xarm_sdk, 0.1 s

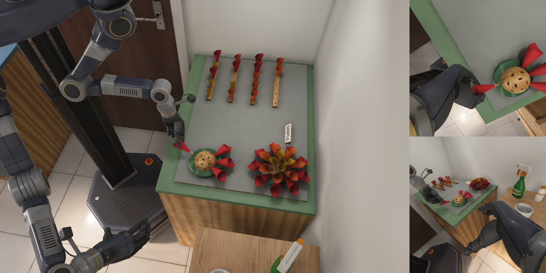R 500 -124 174, -55 42 -72, 52 85 10, 96, tips 15 -12 123, 21 106 124, 4 106 125, -13 107 122, -28 104 102. L 314 212 66, 63 -43 -64, 39 -53 75, 10, tips 16 -29 123, 15 -63 125, 7 -45 63, -10 -43 56, -22 -42 51. Base. Camera 899 -103 1066, -45 34 -83, 65 76 -5
right.set_servo_cartesian([500.4, -124.2, 174.0, 172.3, -43.6, 153.8])
right.set_gripper_position(850)
right.move_thumb(14.9, -12.0, 123.1)
right.move_index(21.1, 105.6, 124.2)
right.move_middle(4.0, 106.3, 125.3)
right.move_ring(-12.5, 106.7, 121.6)
right.move_little(-28.1, 104.3, 102.2)
left.set_servo_cartesian([313.6, 212.4, 65.8, 130.4, -9.6, 47.5])
left.set_gripper_position(86)
left.move_thumb(15.8, -29.5, 123.4)
left.move_index(15.3, -63.0, 125.0)
left.move_middle(6.7, -45.5, 62.6)
left.move_ring(-10.1, -43.3, 55.6)
left.move_little(-21.9, -41.8, 50.9)
base.move(0.0, 0.0, 0.0)

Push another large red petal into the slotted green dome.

right.set_servo_cartesian([500.5, -124.0, 173.9, 172.3, -43.6, 153.8])
left.set_servo_cartesian([317.8, 214.2, 63.5, 130.3, -9.4, 47.4])
left.set_gripper_position(0)
left.move_thumb(14.8, -36.4, 121.4)
left.move_index(16.4, -55.4, 123.0)
left.move_middle(6.7, -44.8, 63.4)
left.move_ring(-10.2, -43.6, 55.4)
left.move_little(-21.5, -41.8, 50.8)
base.move(-0.3, 0.1, 0.0)
